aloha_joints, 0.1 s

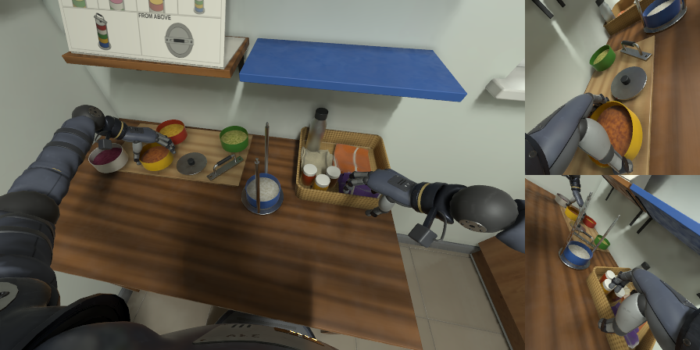R joints 60 80 -76 135 57 -33 24, 427 -196 148, 18 17 -97, 72 65 24, 59, tips 15 10 125, 24 84 126, 7 84 126, -10 40 66, -21 39 60. L joints 44 51 -28 53 89 -76 -70, 583 470 44, 0 0 -100, -61 80 1, 96, tips 16 14 121, 21 -108 122, 4 -106 125, -13 -104 121, -28 -102 104. Torso joints 692. Base. Head 8 52. Camera 125 10 597, 61 9 -79, 14 -99 0
[0.775, 0.883, -0.496, 0.917, 1.556, -1.328, -1.225, 1.00, 0.016, 0.014, 0.121, 0.021, -0.108, 0.122, 0.004, -0.106, 0.125, -0.013, -0.104, 0.121, -0.028, -0.102, 0.104, 1.040, 1.404, -1.331, 2.358, 0.989, -0.577, 0.417, 0.62, 0.015, 0.010, 0.125, 0.024, 0.084, 0.126, 0.007, 0.084, 0.126, -0.010, 0.040, 0.066, -0.021, 0.039, 0.060, 0.692, 0.000, 0.000, 0.000, 0.140, 0.908]

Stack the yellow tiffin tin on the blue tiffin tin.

[0.779, 0.915, -0.501, 0.985, 1.568, -1.340, -1.170, 0.95, 0.013, -0.004, 0.124, 0.020, -0.094, 0.126, 0.004, -0.090, 0.126, -0.012, -0.100, 0.122, -0.028, -0.102, 0.104, 1.040, 1.409, -1.332, 2.360, 0.989, -0.574, 0.416, 0.62, 0.015, 0.010, 0.125, 0.024, 0.084, 0.126, 0.007, 0.084, 0.126, -0.010, 0.040, 0.067, -0.021, 0.040, 0.059, 0.693, 0.000, 0.000, 0.000, 0.142, 0.908]
